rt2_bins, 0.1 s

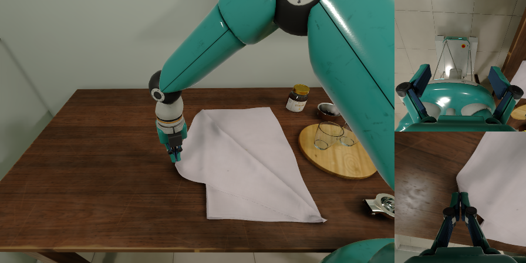R 430 -502 53, 0 0 -100, -95 -32 0, 1. L 437 -36 232, 0 0 -100, 0 -100 0, 96. Camera 357 -134 506, 1 -72 -69, -100 0 -1

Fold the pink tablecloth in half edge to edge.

0 127 127 130 128 128 128 246 128 128 128 128 128 128 0
